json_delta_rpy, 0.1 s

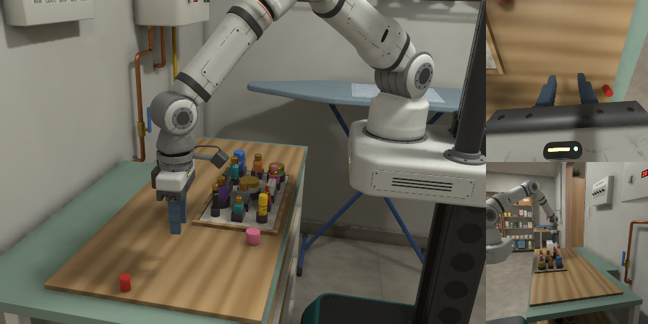R 506 437 109, 0 -1 -100, -8 100 -1, 34. Base. Camera 237 1168 544, 18 -91 -37, -98 -20 2

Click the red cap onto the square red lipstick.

{"arm": {"position": {"x": 12.9, "y": 18.4, "z": -4.4}, "rotation": {"roll": -0.1, "pitch": -0.3, "yaw": -1.0}}}
